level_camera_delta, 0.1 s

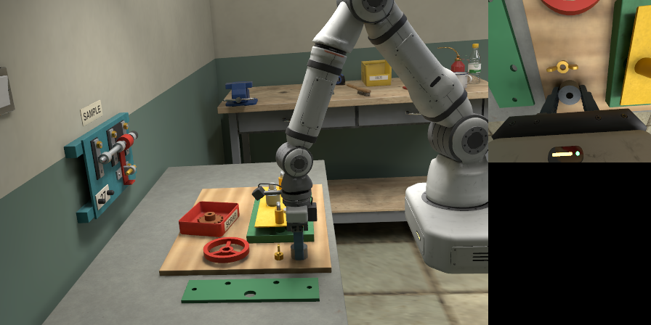R 85 557 1106, 0 100 0, 10 0 99, 40. Base. Camera 589, -2 29 96, 100 8 0

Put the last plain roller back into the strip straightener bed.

R500485503500500500490 B500500500
